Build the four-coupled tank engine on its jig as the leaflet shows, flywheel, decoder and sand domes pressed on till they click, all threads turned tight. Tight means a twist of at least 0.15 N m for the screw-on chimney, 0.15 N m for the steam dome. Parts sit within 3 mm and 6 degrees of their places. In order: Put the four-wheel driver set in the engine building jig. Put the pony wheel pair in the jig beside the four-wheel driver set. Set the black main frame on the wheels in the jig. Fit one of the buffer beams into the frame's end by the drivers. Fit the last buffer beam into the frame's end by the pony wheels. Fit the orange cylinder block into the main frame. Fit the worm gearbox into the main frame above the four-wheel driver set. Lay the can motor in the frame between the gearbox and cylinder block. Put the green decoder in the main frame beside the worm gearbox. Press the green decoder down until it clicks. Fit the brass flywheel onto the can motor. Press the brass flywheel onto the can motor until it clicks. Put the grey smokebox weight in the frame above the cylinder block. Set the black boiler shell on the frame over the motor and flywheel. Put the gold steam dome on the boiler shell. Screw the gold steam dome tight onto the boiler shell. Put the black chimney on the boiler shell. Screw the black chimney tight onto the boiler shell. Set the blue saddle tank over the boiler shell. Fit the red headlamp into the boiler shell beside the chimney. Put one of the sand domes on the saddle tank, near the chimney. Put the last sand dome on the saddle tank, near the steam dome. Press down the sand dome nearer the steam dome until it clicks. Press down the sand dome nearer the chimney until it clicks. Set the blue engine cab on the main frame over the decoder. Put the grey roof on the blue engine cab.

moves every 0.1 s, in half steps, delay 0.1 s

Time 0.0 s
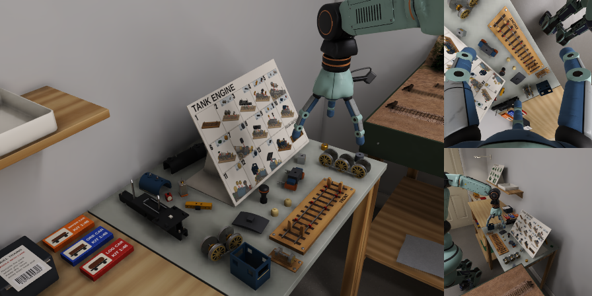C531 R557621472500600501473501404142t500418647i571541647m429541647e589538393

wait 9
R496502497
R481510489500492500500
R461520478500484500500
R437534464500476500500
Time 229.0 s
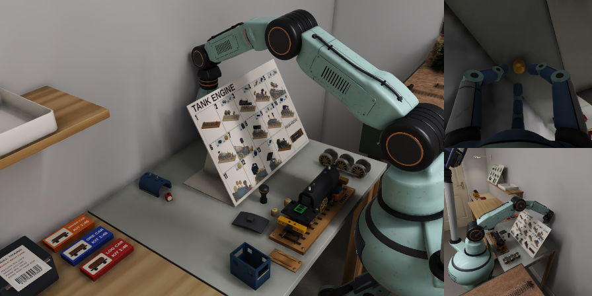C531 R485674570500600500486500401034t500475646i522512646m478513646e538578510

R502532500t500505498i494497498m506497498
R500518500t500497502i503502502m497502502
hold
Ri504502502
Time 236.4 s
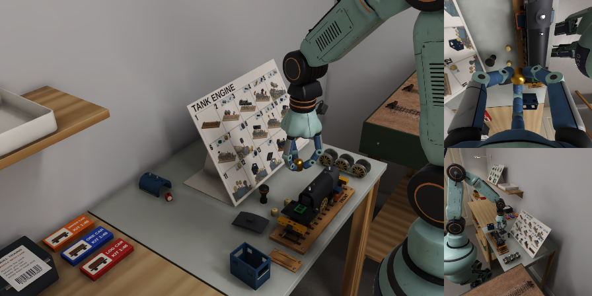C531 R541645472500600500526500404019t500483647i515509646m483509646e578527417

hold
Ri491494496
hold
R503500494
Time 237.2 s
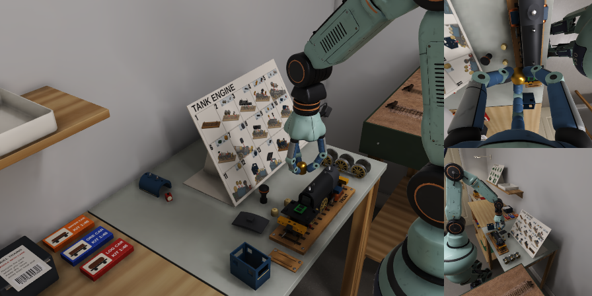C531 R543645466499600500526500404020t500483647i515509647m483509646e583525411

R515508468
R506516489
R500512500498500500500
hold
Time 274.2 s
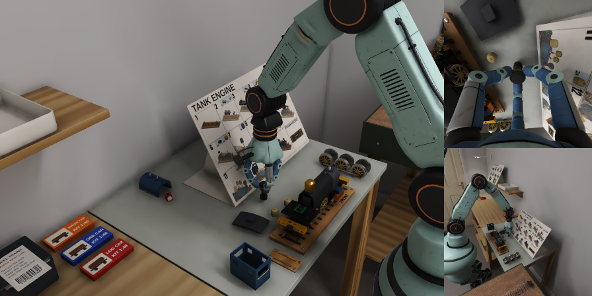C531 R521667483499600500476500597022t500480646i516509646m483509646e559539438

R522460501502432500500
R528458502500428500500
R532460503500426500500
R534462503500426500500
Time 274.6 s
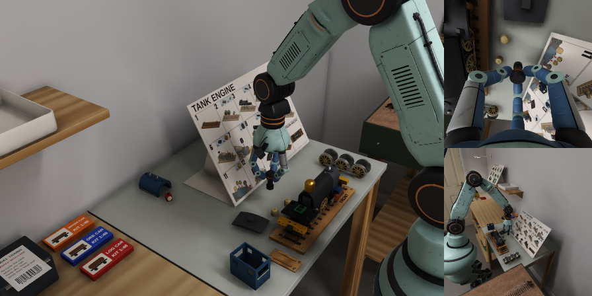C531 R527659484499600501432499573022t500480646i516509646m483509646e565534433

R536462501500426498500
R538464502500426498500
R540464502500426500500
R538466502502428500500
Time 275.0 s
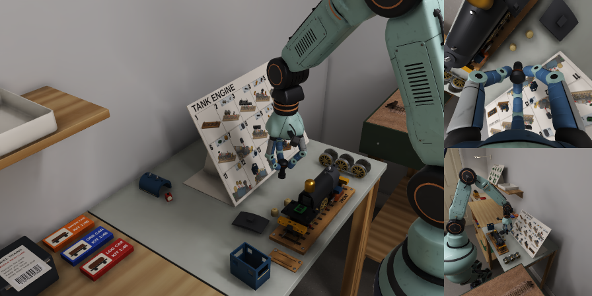C531 R535651484499600501403499525022t500480646i516509646m483509646e572530427

R540468500502428498500
R540470500500428498500
R540470500500426498500
R543474496500426498500
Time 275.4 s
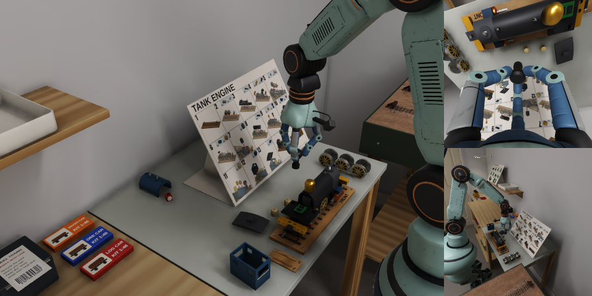C531 R544643484499600501404499471022t500480646i516509646m483509646e577528421

R545478495500426500500
R546482493502428500500
R546486491502428498500
R544488490502428498500
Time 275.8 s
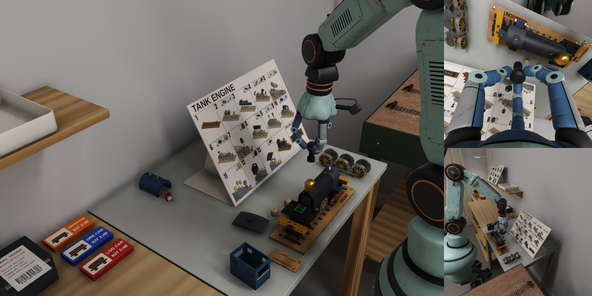C531 R555638483498600502439501421022t500480646i516509646m483509646e582526415

R538490490500430498500
R530492490500436498500
R521500493500446498500
R512508498500464498500
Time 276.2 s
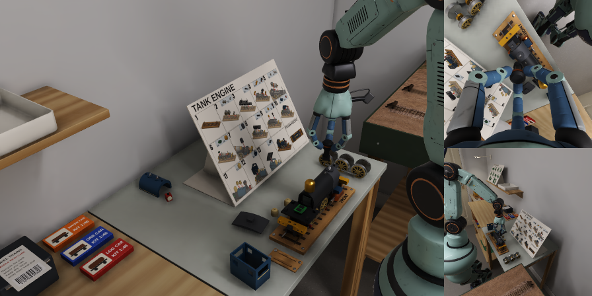C531 R562637481498600502482502402022t500480646i516509646m483509646e584525411

R504516499500482498500
R502516500500494500500
R500510500
hold
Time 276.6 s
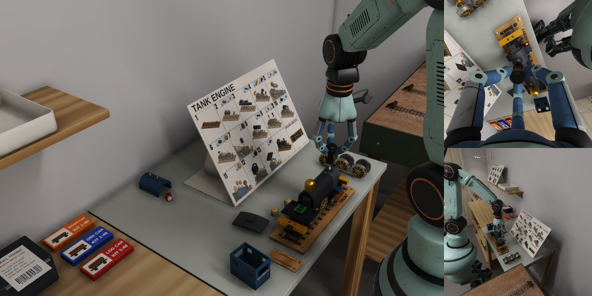C531 R563640481499600502490502400022t500480646i516509646m483509646e583525412

hold
hold
R500500500500498498500
R502504500500496498500
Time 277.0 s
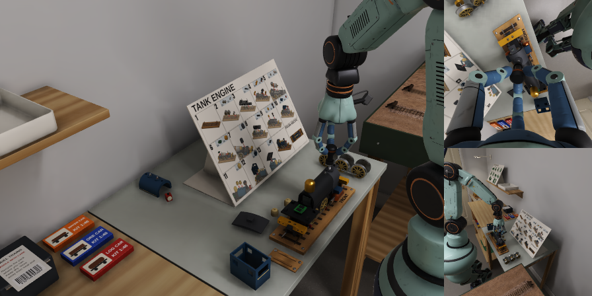C531 R563640481499600502491502400022t500480646i516509646m483509646e583525412

R502506500500496498500
R500506500
R500508500
R500508500
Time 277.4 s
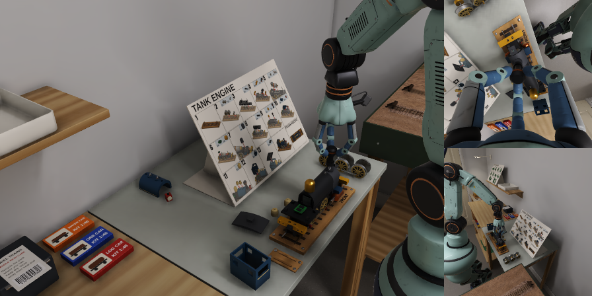C531 R563642481500600502493502400022t500480646i516509646m483509646e583526413

R500508500
R500508500
R500508500
R500506500
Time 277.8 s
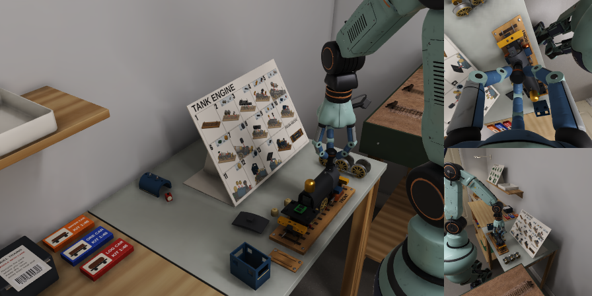C531 R563644481500600502493502400022t500480646i516509646m483509646e582526415

R500504500
R500502500
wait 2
R500502500500544500500
R500502500502590500500
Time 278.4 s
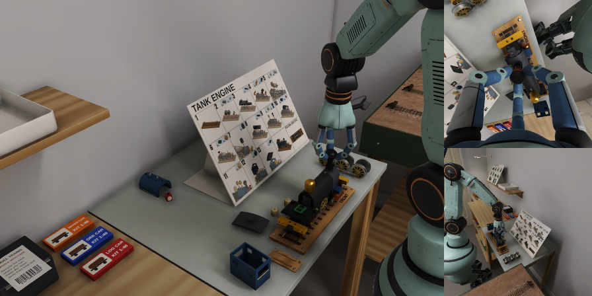C531 R563644481500600502489502401022t500480646i517509646m483510646e582526415

R498502500502606500500
R498502500500608500500
R498502500500608502500
R498502500500606502500i486494493m512492493
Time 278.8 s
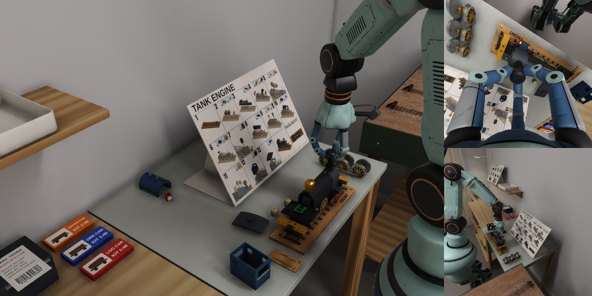C531 R563644481501600502421502438022t500480646i517509646m484510646e582526415

R500502500500608500500
R500502502500608500500
R498502502500606500500
R498502502500606500500
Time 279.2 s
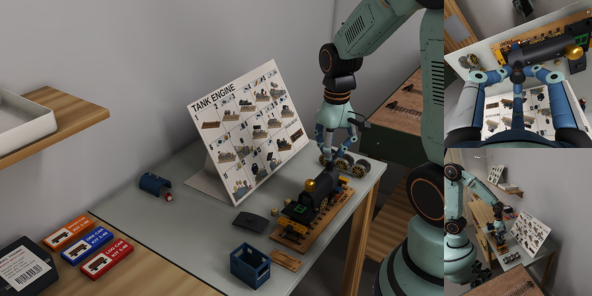C531 R563644481502600501401501514022t500480646i516509646m483509646e581526416

R500502502502608502500
R500502502502606502500
R500502502500606500500
R500502502500608500500
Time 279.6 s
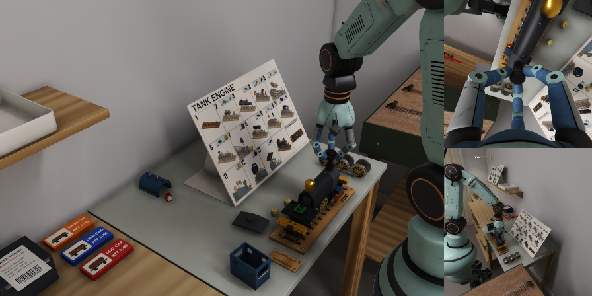C531 R563644481501600500442500581022t500480646i516509646m483509646e581526416

R500502502502606500500
R502502502502606500500
R502502502500606502500
R502502500500608502500
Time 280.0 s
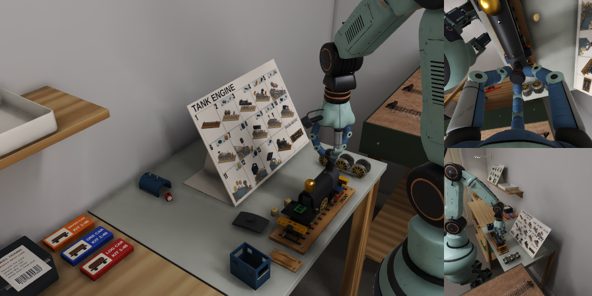C531 R563644481500600500518500598022t500480646i516509646m483509646e581526416

R502502500502608500500
R500502500502606500500
R500502500500606500500
R502502500500608500500
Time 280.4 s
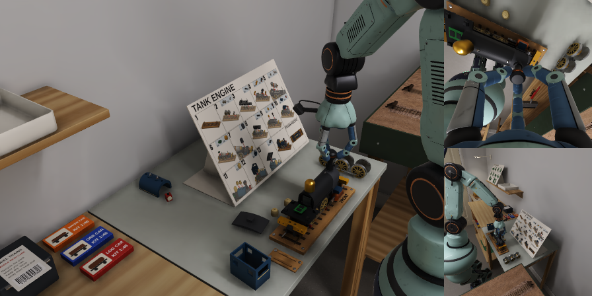C531 R563644481499600501584500555022t500481646i516509646m483509646e582526416

R502502500500606500500
R500502500502606500500
R500502500502608500500
R500502498500606500500
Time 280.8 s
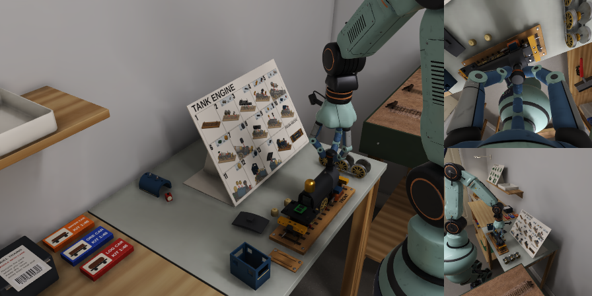C531 R563644481499600502597501477022t500481646i516509646m483509646e582526415

R500502498500608500500
R500502498500600500500
R500502498500562500500
R500502500500522500500
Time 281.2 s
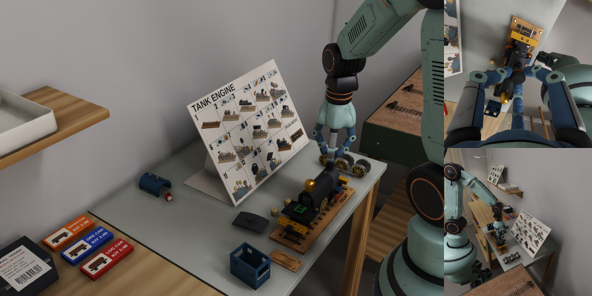C531 R563644481499600502554502416022t500480646i516509646m483509646e582526415

hold
R500502500500500500500
hold
Rt500508497i490495496m510495496
Rt500503499i497498499m503498499
Rt500499500i501501500m499500500
Rt500497500i503502500m497501500
Rt500495500i504502500m496502500
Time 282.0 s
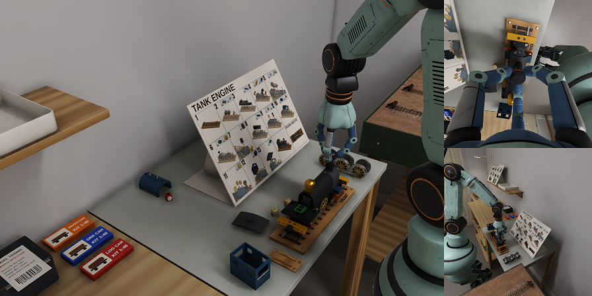C531 R563644481499600502552502415026t500479646i518510647m481510646e582526415

hold
Rt500498500i503502500
Rt500499500m499501500
Ri502501500m499501500
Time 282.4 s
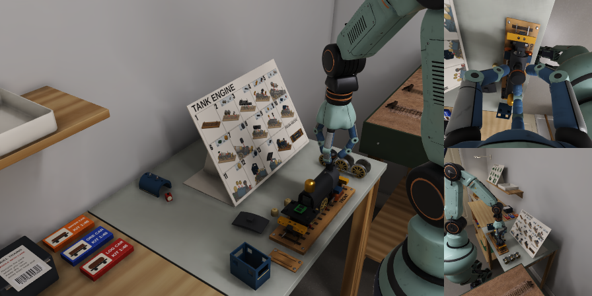C531 R563645481499600502553502415034t500475646i522513647m478512646e582526415

hold
R500500500500492500500t500499500
R500500500500454500500
R500498500498414500500
R500498500498398498500
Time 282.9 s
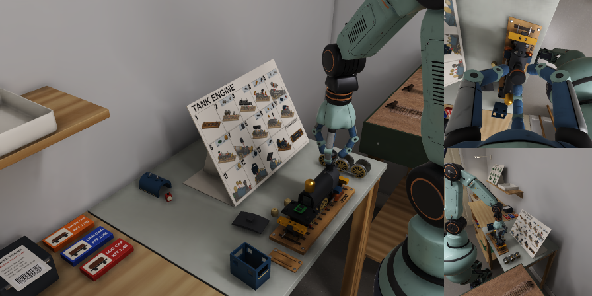C531 R563645481499600502571502430036t500474646i523513647m477513646e582526415

R498498502500394498500
R498498502500392500500
R500498500500392500500
R500498500500392498500
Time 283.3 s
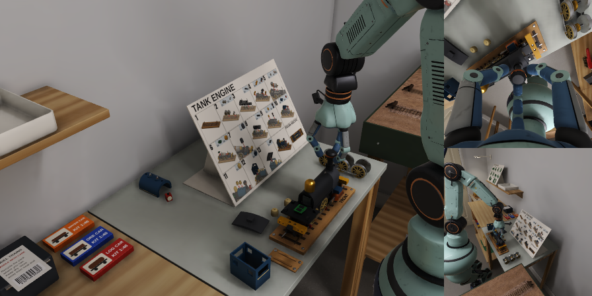C531 R563644481500600501599500513036t500474646i523513647m477513646e582526415

R500498500500392498500
R500500500498392500500
R500500500498392500500
R500500500500394500500
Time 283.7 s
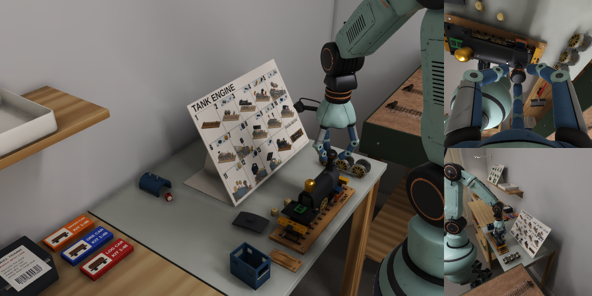C531 R563644481500600501566499575036t500474646i523513647m477513646e582526415

R500500500500392500500
R500500500500392500500
R500500500500394500500
R500500500500394498500
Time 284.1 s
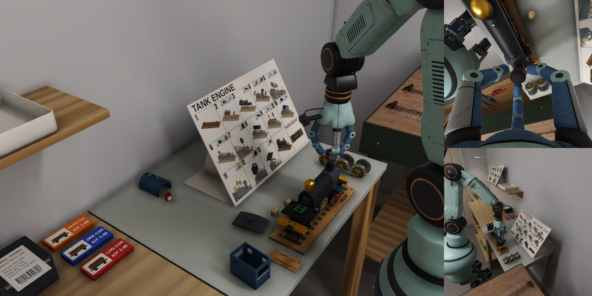C531 R563644481500600501491499600036t500474646i523513647m477513646e582526415

R500500500500394498500
R500500500498392500500
R500500500498392500500
R500500502500392500500
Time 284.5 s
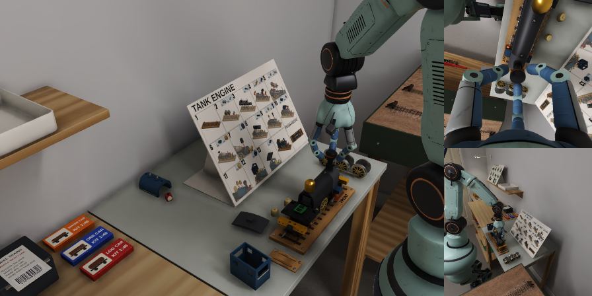C531 R563644481500600501416500554036t500474646i523513647m477513646e582526415

R500500500500394500500
R500500500500394498500
R500500500500392498500
R500500500500390500500
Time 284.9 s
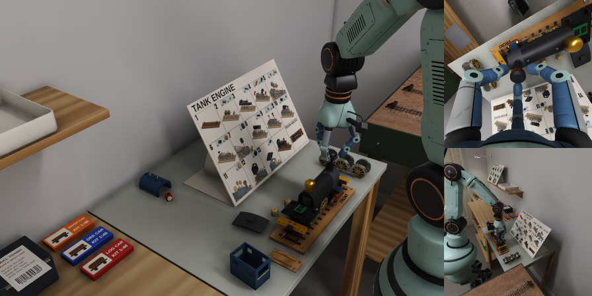C531 R563644481500600502401501486036t500474646i523513647m477513646e582526415

R500500500500392500500
R500500500500394500500
R500500500498394498500
R500500500500392498500
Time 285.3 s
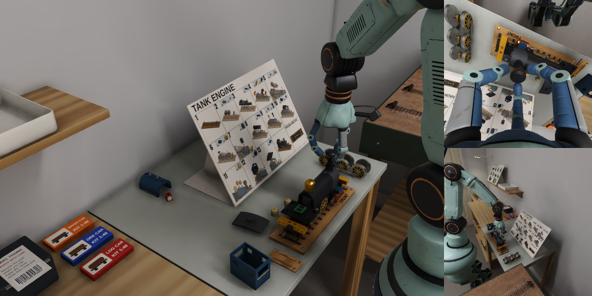C531 R563644481500600501442501419036t500474646i523513647m477513646e582526415

R500500500500400500500
R500500500500438500500
R500500500500478500500
hold
